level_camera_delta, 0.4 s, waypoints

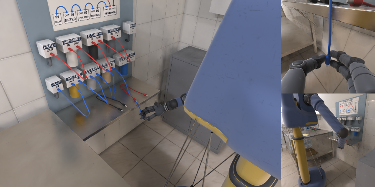R 62 999 1115, -88 47 -4, -4 0 100, 8, tips 0 -17 177, 15 13 178, -15 15 178. Base. Camera 1644, 3 57 82, 100 -4 0

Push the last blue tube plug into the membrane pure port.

R503493500503498499492t500515494i500490496m500488496 B500500500
